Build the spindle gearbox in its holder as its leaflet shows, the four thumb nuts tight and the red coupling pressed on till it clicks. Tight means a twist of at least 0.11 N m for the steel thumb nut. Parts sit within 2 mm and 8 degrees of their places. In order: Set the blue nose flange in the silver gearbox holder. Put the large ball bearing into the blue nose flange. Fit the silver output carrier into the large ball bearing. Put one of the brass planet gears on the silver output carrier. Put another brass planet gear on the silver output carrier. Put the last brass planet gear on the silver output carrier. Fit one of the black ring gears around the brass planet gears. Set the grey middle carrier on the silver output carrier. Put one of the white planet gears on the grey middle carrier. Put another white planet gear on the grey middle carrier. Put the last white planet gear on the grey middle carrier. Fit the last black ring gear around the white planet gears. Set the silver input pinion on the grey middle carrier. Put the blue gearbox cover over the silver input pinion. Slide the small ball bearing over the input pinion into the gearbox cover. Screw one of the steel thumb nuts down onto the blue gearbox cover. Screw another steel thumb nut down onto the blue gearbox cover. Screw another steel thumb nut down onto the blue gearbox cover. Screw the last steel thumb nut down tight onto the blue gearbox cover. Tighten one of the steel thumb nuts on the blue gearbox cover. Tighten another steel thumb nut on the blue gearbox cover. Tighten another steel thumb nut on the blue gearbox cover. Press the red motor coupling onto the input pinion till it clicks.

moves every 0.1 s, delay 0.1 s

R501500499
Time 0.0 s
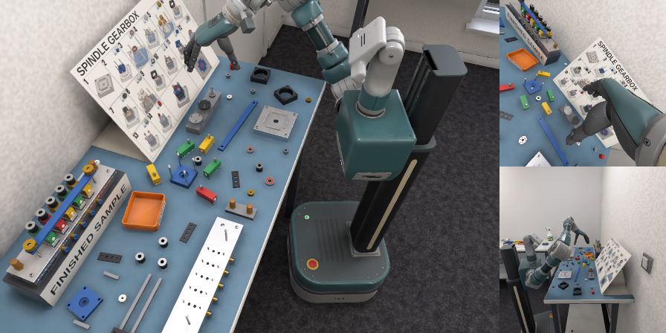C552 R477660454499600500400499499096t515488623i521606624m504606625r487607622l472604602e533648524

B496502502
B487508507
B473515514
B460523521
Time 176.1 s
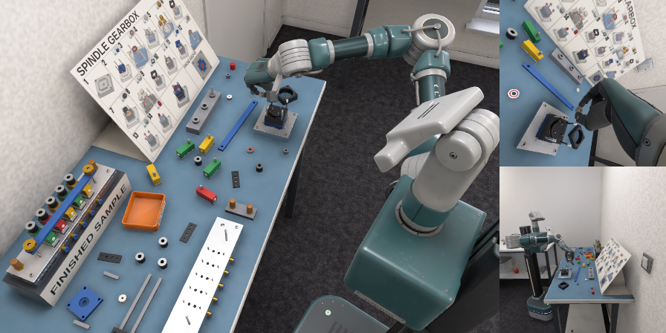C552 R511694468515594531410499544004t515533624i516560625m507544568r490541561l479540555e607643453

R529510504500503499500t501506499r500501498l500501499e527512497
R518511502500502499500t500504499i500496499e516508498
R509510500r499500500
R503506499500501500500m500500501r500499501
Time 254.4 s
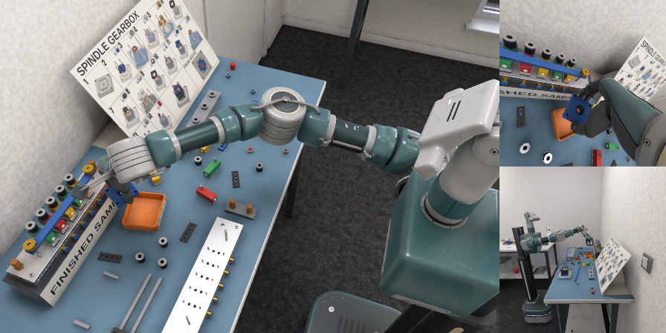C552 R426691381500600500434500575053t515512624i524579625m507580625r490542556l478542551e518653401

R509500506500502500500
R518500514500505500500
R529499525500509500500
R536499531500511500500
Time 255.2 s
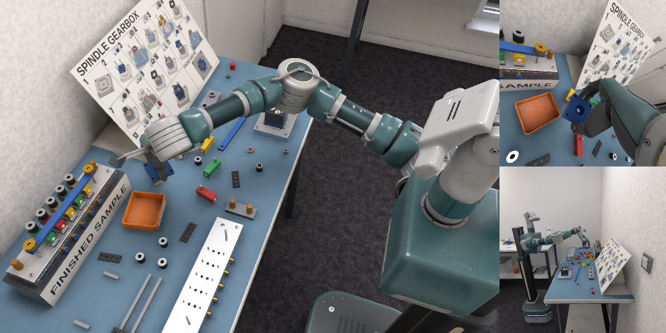C552 R447691401499600500454499589053t515512624i524579625m507580625r490542556l478542551e527651424

R554500547500517499500e540473538
R554499547500517499500e543470533
R554499547499518498500e544475530
R554499547499518498500e545481528
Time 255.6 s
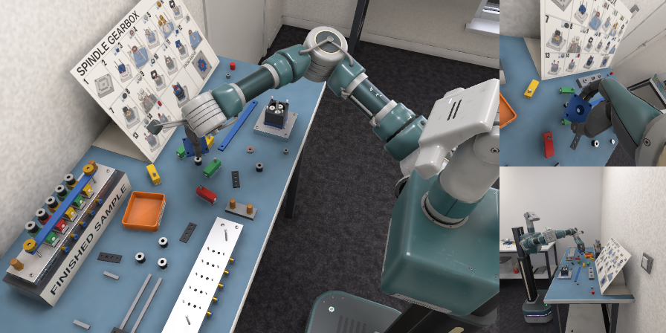C552 R468691420499600501475499597053t515512624i524579625m507580625r490542556l478542551e543643440

R553500547500518499500e546484525
R553500547500517499500e547490524
R553499546500517499500e547499524
R553500546500517499500e547508524
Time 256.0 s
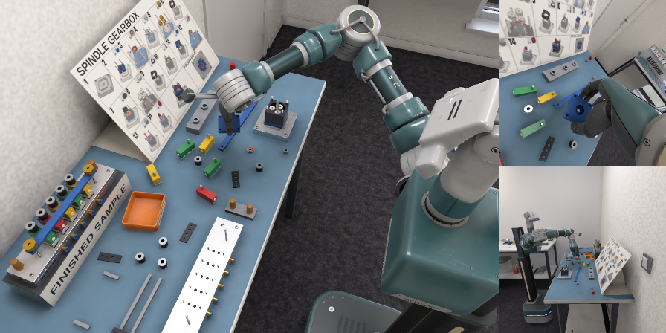C552 R489692439499600500499500600053t515512624i524579625m507580625r490542556l478542551e561636451

R551500545500517499500e546511521
R549500543500516499500
R544500538500514499500
R538502533500513499500
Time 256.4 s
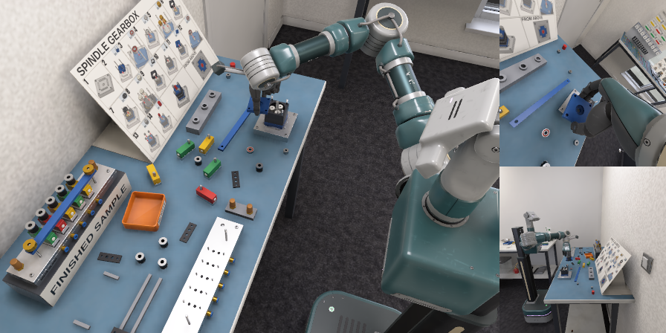C552 R509692458500600500521500598053t515512624i524579625m507580625r490542556l478542551e580640460

R529505526501510500500t503523497m499490498r500501500
R522510519501507500500
R514511510501504500500
R507510504
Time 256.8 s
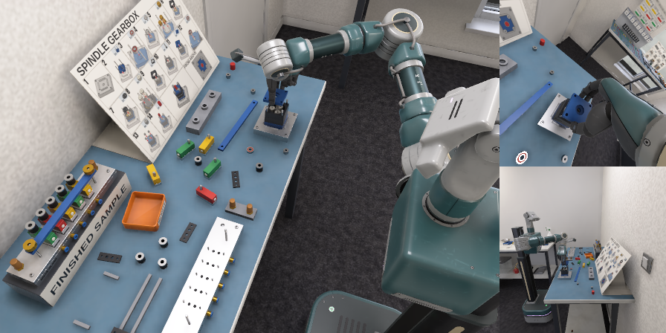C552 R520695468500600500534500594053t516512624i524579625m506580625r490543556l478542551e592646464

R502506500500501499500
hold
hold
R501499499t500523496
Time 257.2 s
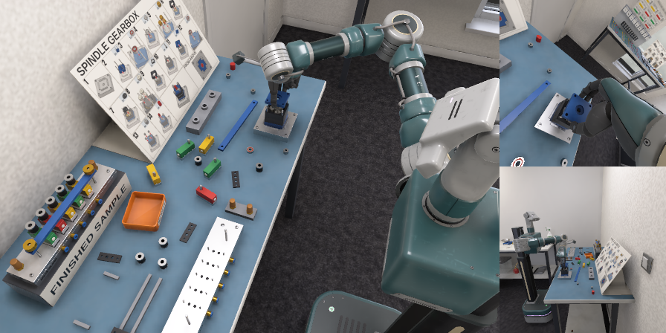C552 R521697469501600500535500594053t516512624i524579625m506580625r490543556l478542551e593647464

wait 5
R500499498
hold
hold
R500498498
hold
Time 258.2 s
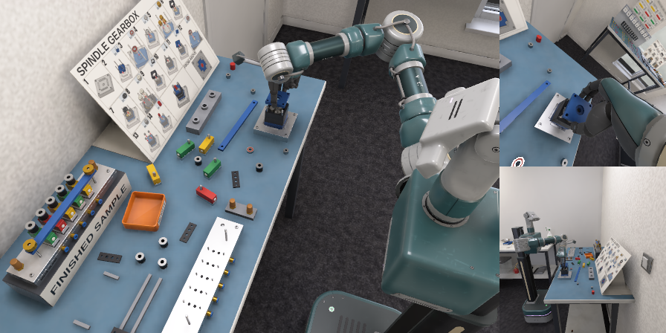C552 R521697469500600500535500594053t515512624i524579625m506580625r490543556l478542551e593647464

hold
R501501499501500501500
R501503499
R501505498501499501500
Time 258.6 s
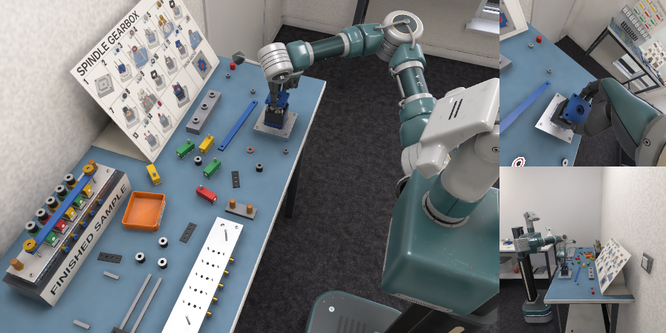C552 R521698469500600500535500594053t515512624i524579625m506580625r490543556l478542551e593647464

R501505498
R501506498
R501506499
R500505499
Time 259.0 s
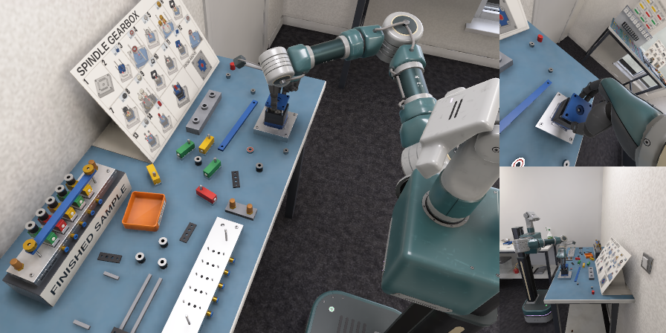C552 R521700469499600501534499594053t515512624i524579625m506580625r490543556l478542551e594648464

R500504499
hold
R501501498
hold
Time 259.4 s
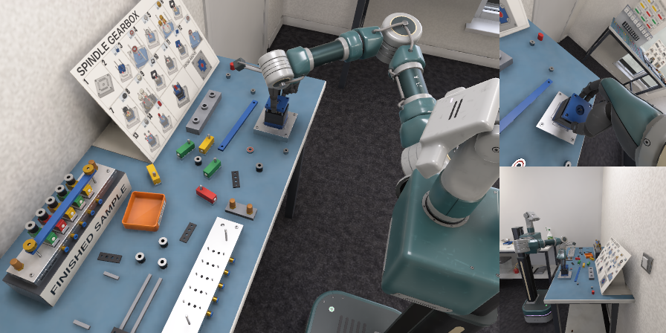C552 R521702469499600501534499594053t515512624i523579625m506580625r490543556l478542551e593649465

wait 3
Rt501522497m500491498
hold
hold
R501503499
R501507499
R501509499
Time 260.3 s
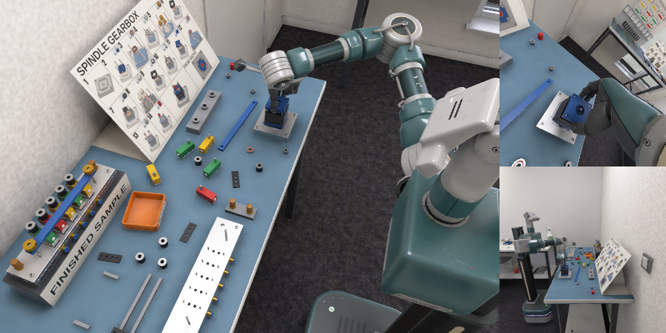C552 R521703469499600501534499594053t515512624i524579625m506580625r490543556l478542551e593649465

R501506499
R501503499
hold
hold
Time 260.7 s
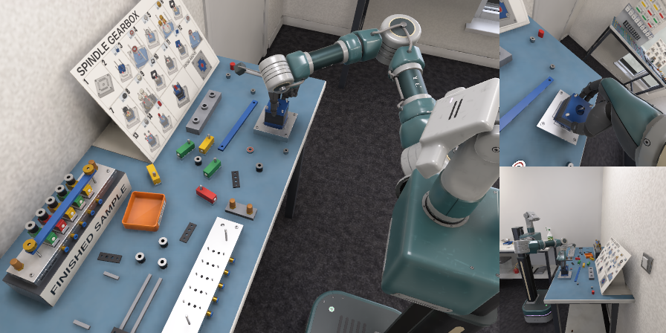C552 R521705469499600501534499594053t515512624i523579625m506580625r490543556l478542551e593650465

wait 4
R501500499t500512499i499493499m500495499
Rt500501500i500500501m500499500
Rt500499500i500501500m500501500
Rt500499500i500502500m500502500
R500500498t500499500i500502500m500503500
Rt500498500i500503500m500503500
Rt500494500i500507500m500507500r500498503l500499503
